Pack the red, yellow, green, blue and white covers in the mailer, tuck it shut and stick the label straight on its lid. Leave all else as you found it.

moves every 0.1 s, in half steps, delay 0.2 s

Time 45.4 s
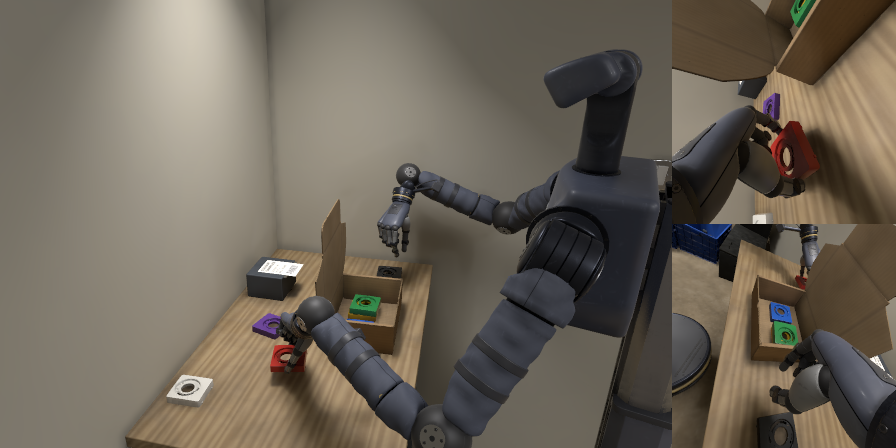C523 R547661582513599490438500422013t515527624i515566625m506543574r490540566l479539560e625639590 L480679485460591508495507400046t515495625i515412626m506456563r490458556l478459551e547657399

L572468517501508504500e521508487
L564472530501506506500e513510506
L556476539499506506500e504512523
L549476545497504506500e498512534
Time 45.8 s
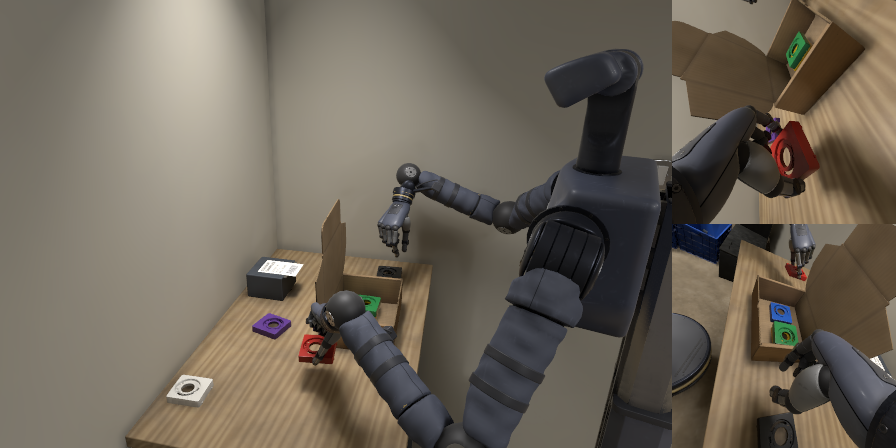C523 R548661582513599490438500422013t515527624i515566625m506543574r490540566l479539560e625639590 L496671486458590514488510401047t515495625i515412626m506455563r490457556l478458551e552659396

L542478550495502503500e492512545
L537482555495502503500e488512553
L534484561496504501500e485512562
L529486566496504501500
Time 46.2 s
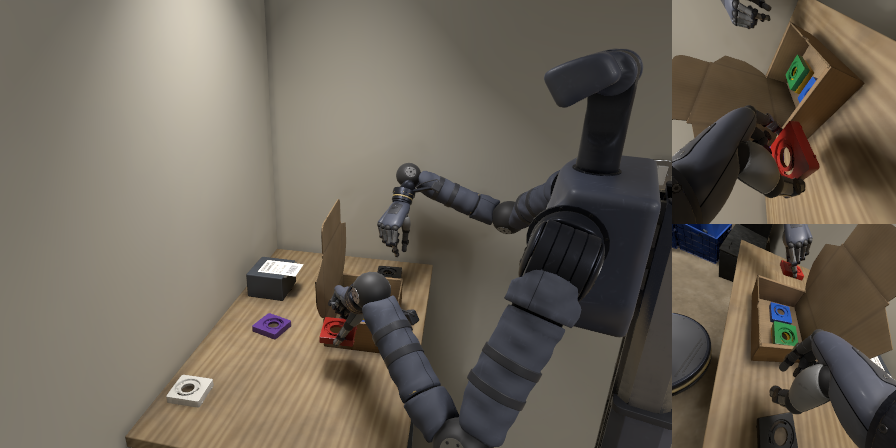C523 R547661582513599490438500422013t515527624i515566625m506543574r490540566l479539560e625639590 L506666496455588513485507401047t515495625i515412626m506455563r490457556l478458551e551661405

L525490574494504501500
L522494579494504499500
L520500579494504497500
L518508572494504497500
